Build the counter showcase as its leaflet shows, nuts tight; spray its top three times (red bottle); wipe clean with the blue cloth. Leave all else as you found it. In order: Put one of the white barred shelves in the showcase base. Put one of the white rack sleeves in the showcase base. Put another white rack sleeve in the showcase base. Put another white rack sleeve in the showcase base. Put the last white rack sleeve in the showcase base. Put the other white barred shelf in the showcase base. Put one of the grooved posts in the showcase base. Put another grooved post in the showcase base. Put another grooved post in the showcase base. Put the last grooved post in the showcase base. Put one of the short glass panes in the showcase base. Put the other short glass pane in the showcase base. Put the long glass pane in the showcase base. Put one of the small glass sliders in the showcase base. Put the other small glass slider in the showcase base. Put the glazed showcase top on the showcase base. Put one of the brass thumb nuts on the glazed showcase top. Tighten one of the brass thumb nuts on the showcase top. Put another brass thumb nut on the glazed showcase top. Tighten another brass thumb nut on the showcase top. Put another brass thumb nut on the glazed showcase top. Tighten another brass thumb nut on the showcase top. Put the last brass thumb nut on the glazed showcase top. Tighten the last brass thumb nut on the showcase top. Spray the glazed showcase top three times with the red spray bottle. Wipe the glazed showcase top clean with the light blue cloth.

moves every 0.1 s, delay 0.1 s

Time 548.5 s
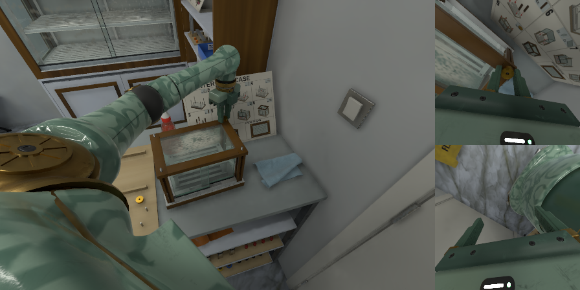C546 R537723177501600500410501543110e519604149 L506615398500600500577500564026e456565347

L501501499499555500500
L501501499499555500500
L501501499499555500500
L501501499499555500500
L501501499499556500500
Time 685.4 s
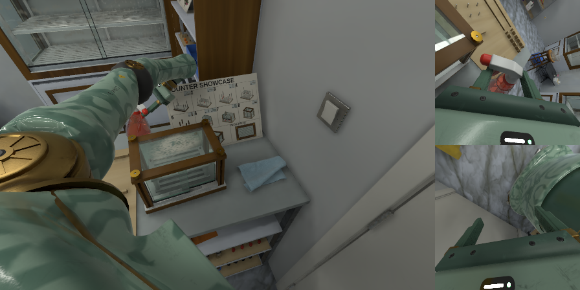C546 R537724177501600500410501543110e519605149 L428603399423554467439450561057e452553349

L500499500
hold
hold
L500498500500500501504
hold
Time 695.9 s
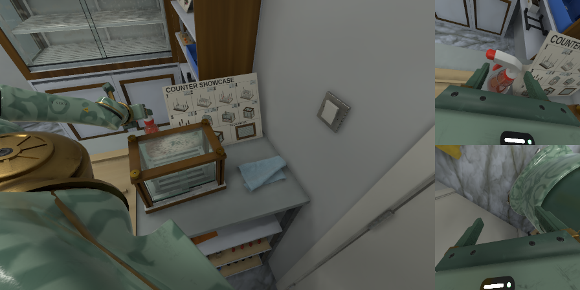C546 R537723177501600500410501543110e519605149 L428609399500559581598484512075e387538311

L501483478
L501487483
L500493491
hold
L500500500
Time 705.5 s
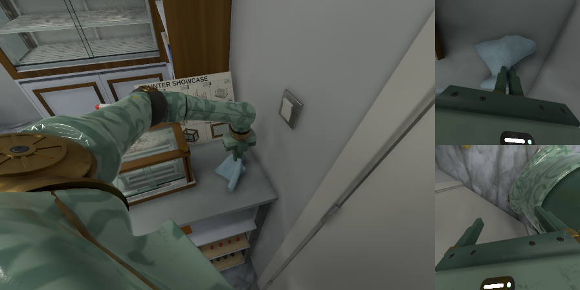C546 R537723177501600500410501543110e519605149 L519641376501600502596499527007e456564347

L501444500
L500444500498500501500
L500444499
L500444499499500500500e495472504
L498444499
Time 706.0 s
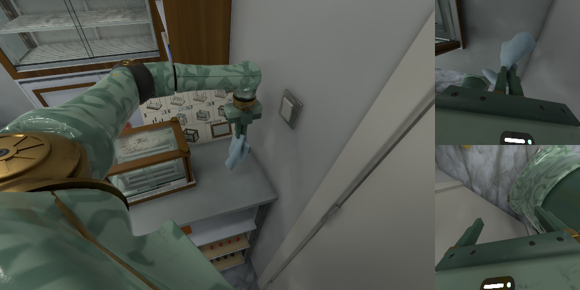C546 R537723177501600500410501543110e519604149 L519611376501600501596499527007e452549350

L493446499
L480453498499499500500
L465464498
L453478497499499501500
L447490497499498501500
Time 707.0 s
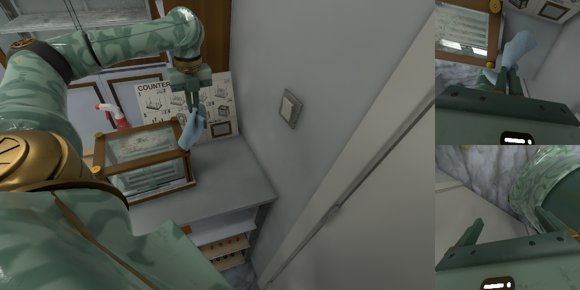C546 R537723177501600500410501543110e519604148 L478588374501600501595499531007e417540340

L445499496
L445498496499499500500
L445498496499498500500
L446499496
L449499496500499501500e477504472
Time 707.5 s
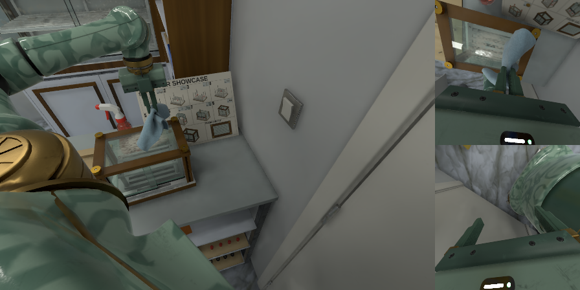C546 R537723177501600500410501543110e519604148 L445588373501600500594499534007e394540321

L460499497500499501500
L473499498
L486500500
L496500500500499500500
hold
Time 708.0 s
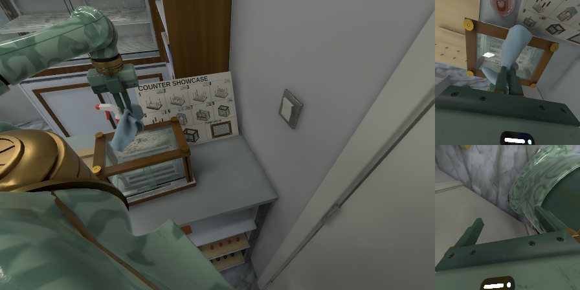C546 R537723177501600500410501543110e519604149 L432588372500600501594500534007e389541314

hold
hold
hold
hold
hold
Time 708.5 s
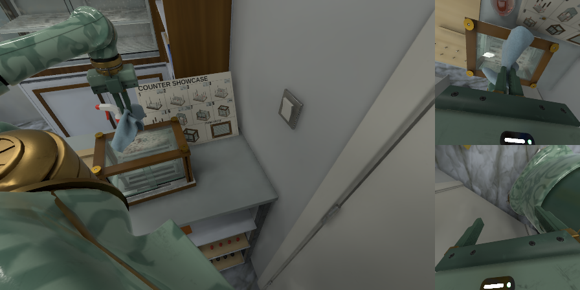C546 R537723177501600500410501543110e519604149 L432588372500600501594499535007e389541314

hold
hold
hold
hold
hold
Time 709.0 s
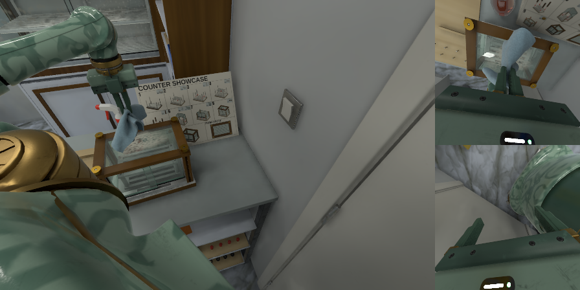C546 R537723177501600500410501543110e519604149 L432588372500600501594499535007e389541314

hold
hold
hold
hold
hold
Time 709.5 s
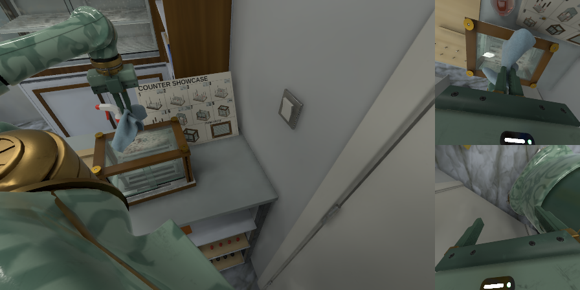C546 R537723177501600500410501543110e519604149 L432588372500600501594499535007e389541314

hold
hold
hold
L512506493
L524513485
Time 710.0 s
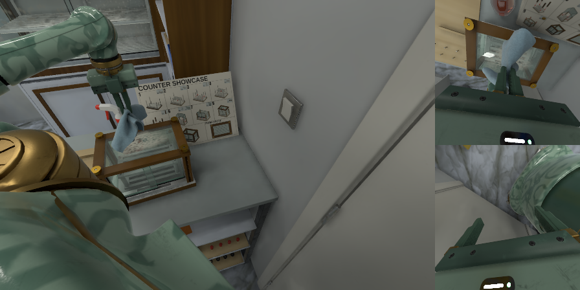C546 R537723177501600500410501543110e519604149 L434589371501600501594499535007e389541314

L531518480499500501500
L535520478
L536522479
L534523481500501500500
L529524488
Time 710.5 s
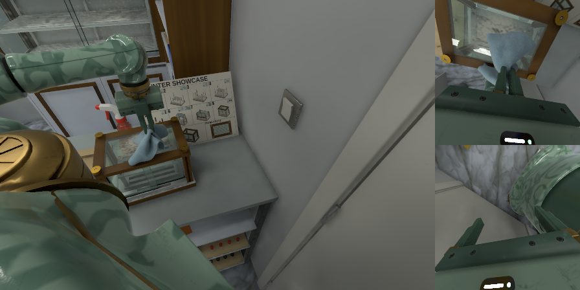C546 R537723177501600500410501543110e519604149 L450599361499600500594501535007e392541317

L522526495
L518527501
L511526503
L492519497
Re500500500 L472510490e481502477
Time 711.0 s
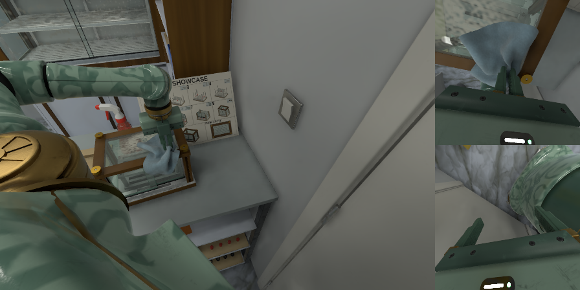C546 R537723177501600500410501543110e518604148 L460613359499600500594501534007e398542326

L457508484e472503464
L450507482
L448507481
L448507481
L448506482e482500454
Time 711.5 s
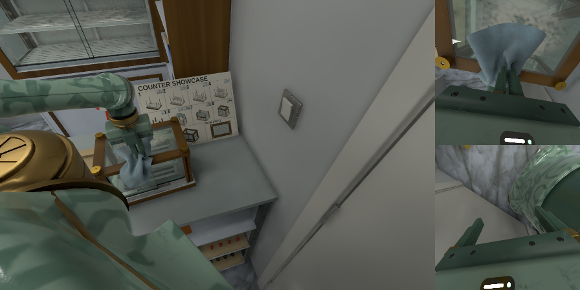C546 R537723178501600500410501543110e518604149 L438613351501600501594499534007e385541307

L451506485e487502459
L462507499499500501500e494501479
L477507515e500503501
L502507522e506502522
L526506523e511502535
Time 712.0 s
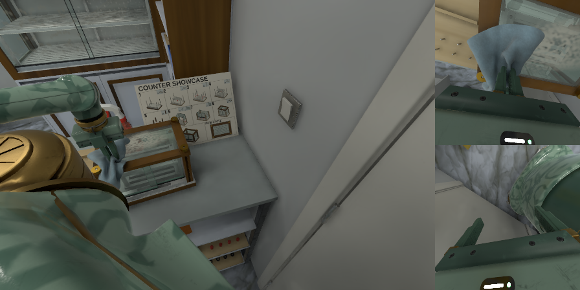C545 R537723178501600500410501543110e518604150 L421613351501600500594499534007e380542293

L542506522e517502544
L548506521e520502544
L549507520e523502544
L549507519500500500500e526503542
L547507519
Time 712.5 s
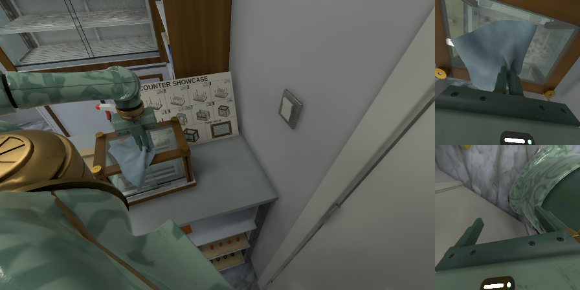C546 R537723178501600500410501543110e519605149 L444613361499600500594501534007e389542314

L542507520
L523507524
L500507524
L476507511
L458507496
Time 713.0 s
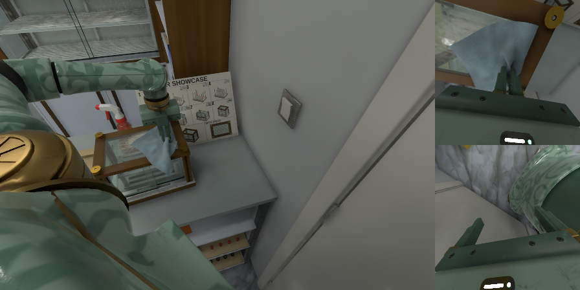C546 R537723178501600500410501543110e518604149 L454613371500600499594500534007e399542327

L449507486
L447507482e472502463
L447507481
L448507482
L449507483
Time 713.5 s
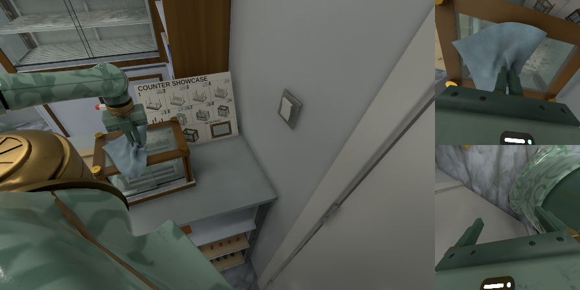C546 R537723178501600500410501543110e518604149 L431613364501600500594499534007e387542311

L453507487
L467506503e496504490
L486507519
L512507525
L534507523
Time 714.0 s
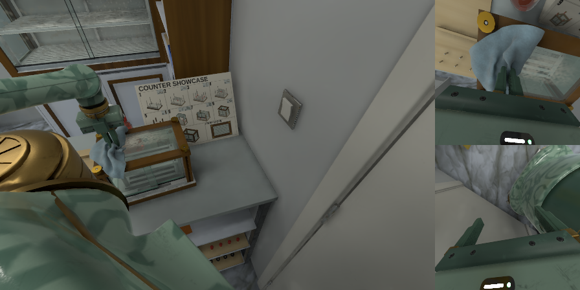C545 R537724178501600500410501543110e519605150 L417614365500600499594500534007e383543303

L546507521
L549507519
L549507519
L548507520
L545507520
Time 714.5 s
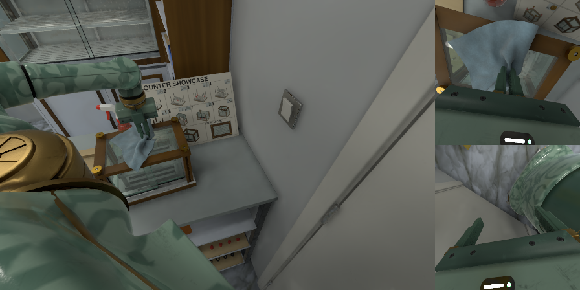C546 R537724178501600500410501543110e519605150 L441614375499600499594501534007e394542321

L537507521
L515507522
L490507519
L468507506
L453507492
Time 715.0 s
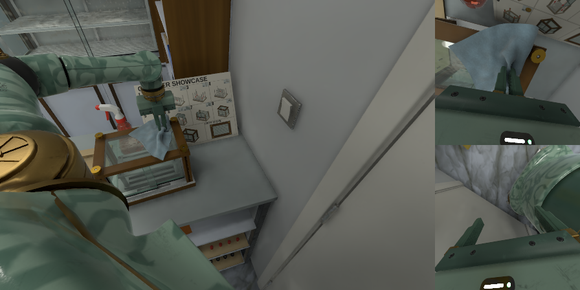C546 R537724178501600500410501543110e518605149 L450614384500600499594500534007e404543332

Re500500499 L447507484e471502469
L447507481
L448507481
L448507482
L451507486
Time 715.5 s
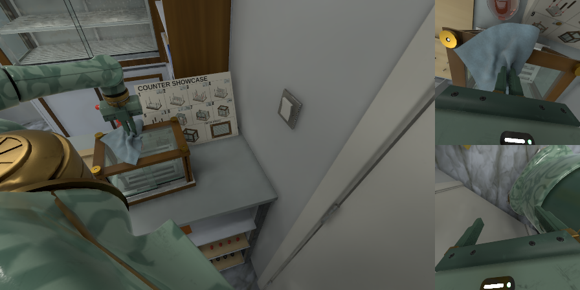C546 R537723178501600500410501543110e518604149 L424613376501600500594499534007e390542316

L457507492e489503480
L475507507
L496507521
L520507525
L538507523
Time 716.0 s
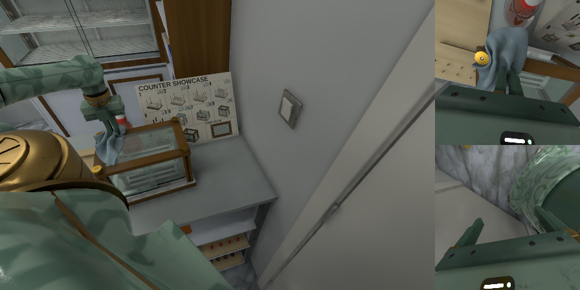C545 R537723178501600500410501543110e519605150 L413613379500600499594500534007e388543313

L547507521
L550507519
L550507519
L548506519
L543499517
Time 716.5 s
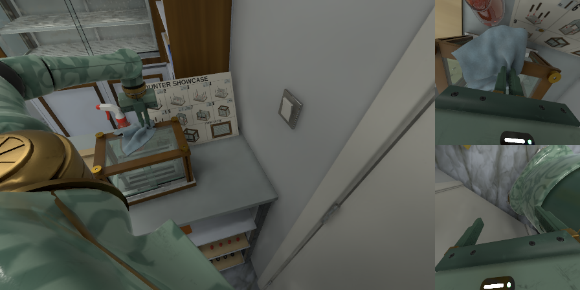C546 R537723178501600500410501543110e519604149 L439613389499600499594501534007e400543328

L535490514
L520475509
L508461503
L509457497
L518461495
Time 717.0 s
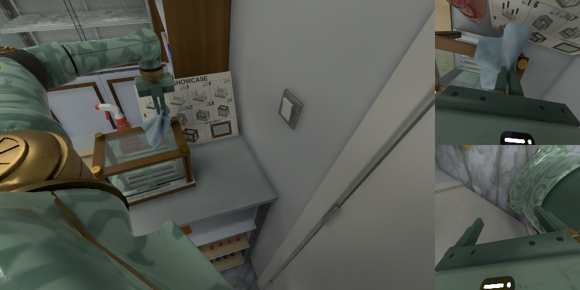C546 R537723177501600500410501543110e519604149 L452598392500600500594500534007e409541335

L533472494
Re500500500 L546482492e521492514
L551489490
L549492489
L539495491
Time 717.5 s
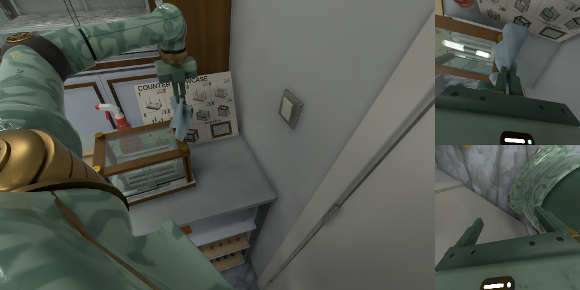C546 R537723177501600500410501543110e519604148 L475589387499600500594501534007e419538342

L527496494
L513498497
L504500499
L500500500
hold
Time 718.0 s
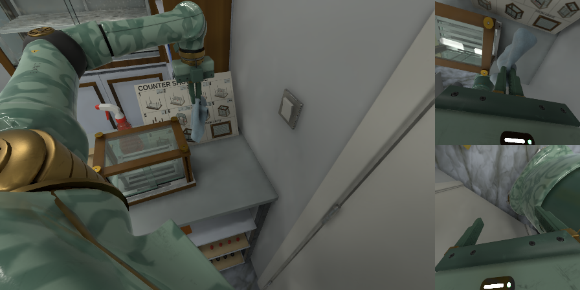C546 R537723177501600500410501543110e519604148 L483588386500600499594501534007e424537344

hold
hold
hold
hold
hold
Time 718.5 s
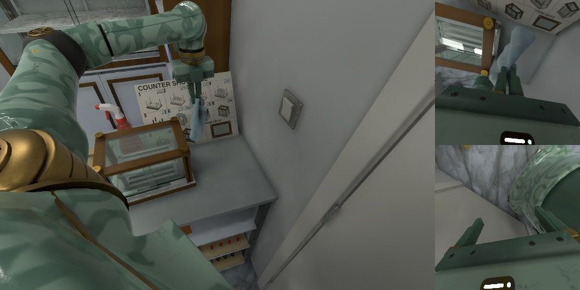C546 R537723177501600500410501543110e519604148 L482588386500600499594500534007e424537344

hold
hold
hold
hold
hold
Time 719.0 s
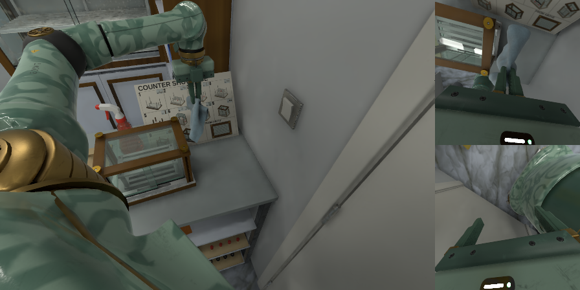C546 R537723177501600500410501543110e519604148 L482588386500600499594500534007e424537344

hold
hold
hold
hold
hold
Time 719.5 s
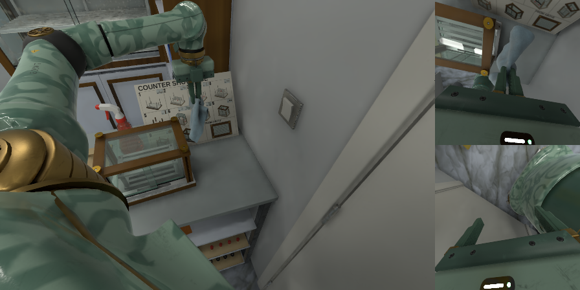C546 R537723177501600500410501543110e519604148 L482588386500600499594500534007e424537344

hold
hold
hold
hold
hold
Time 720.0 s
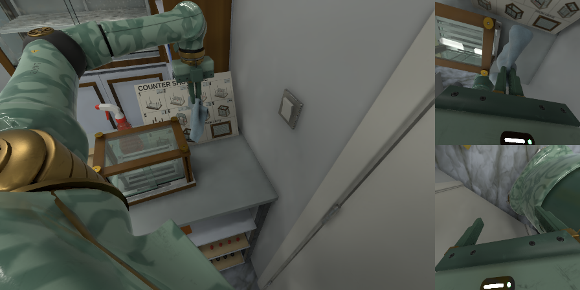C546 R537723177501600500410501543110e519604148 L482588386500600499594500534007e424537344

hold
hold
hold
hold
hold
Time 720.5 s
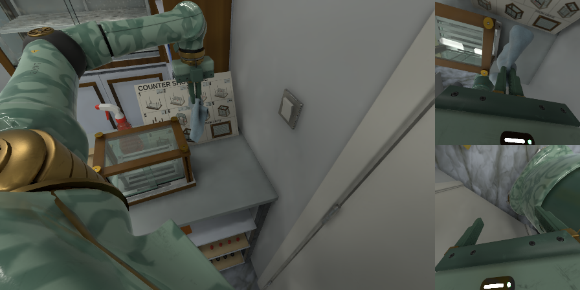C546 R537723177501600500410501543110e519604148 L482588386500600499594500534007e424537344

hold
hold
hold
L509510497
L519521495500501500500
L527529494500502500500
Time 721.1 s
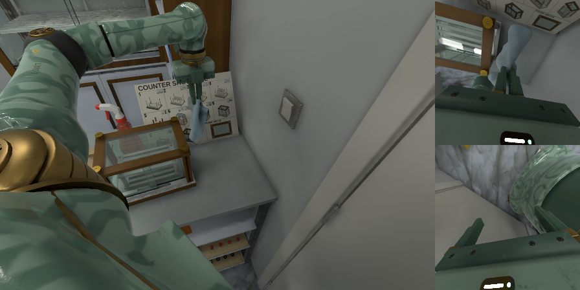C546 R537723177501600500410501543110e519604149 L485591385500600499594500534007e427538345

L531534493501502500500
L533537492501502500500
L533537491500503500500e528509508
L533537492
L534537492501502499500
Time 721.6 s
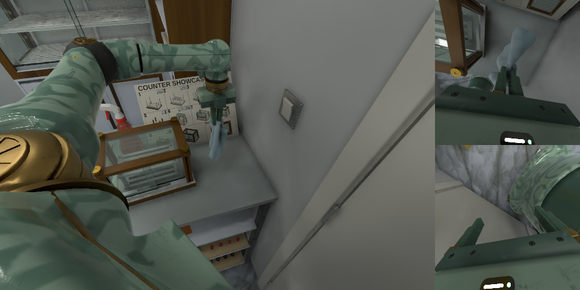C546 R537723177501600500410501543110e519604148 L501608381499600499595501530007e438542349

L534537492501503499500
L533537492
L528539493501502500500
L521541495
L511538497501501499500
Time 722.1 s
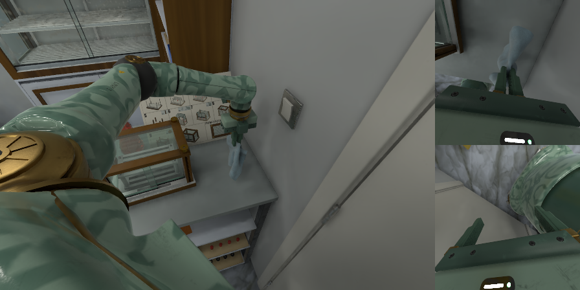C546 R537723177501600500410501543110e519604149 L518630377499600499596501527007e456552350

L503533499
L499531500
L499531500e510514496
L500530500
L500529501
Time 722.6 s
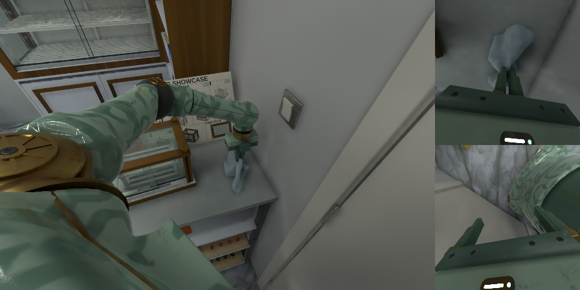C546 R537723177501600500410501543110e519604149 L521649376499600499596501526007e463562347

L499526500
L499521500
L500511500
hold
L499502500
